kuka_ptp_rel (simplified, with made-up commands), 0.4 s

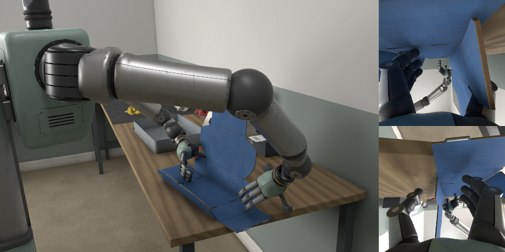R joints 83 41 -126 71 -17 41 -41, 594 -188 872, 0 70 -72, -100 1 0, 79, tips 0 -49 145, 23 48 147, 0 47 147, -23 47 147. L joints 68 40 -112 69 -11 45 -52, 569 113 862, 1 -87 -50, 99 -7 13, 85, tips 0 53 145, 23 -52 147, 0 -50 147, -23 -50 147. Torso joints 819. Base. Camera -84 -971 1425, 47 83 -29, 86 -50 -5

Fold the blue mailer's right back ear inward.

R: PTP_REL {A1 -0.37, A2 -2.59, A3 0.84, A4 2.23, A5 -0.89, A6 -5.02, A7 1.28}
R: GRIP(79.1)
L: PTP_REL {A1 -0.02, A2 -0.01, A3 0.01, A4 -0.06, A5 0.00, A6 0.05, A7 0.00}
L: GRIP(84.2)
L: SET_thumb({thumb_x 0.0, thumb_y -1.2, thumb_z -0.4})
L: SET_index({index_x 0.0, index_y 1.0, index_z 0.5})
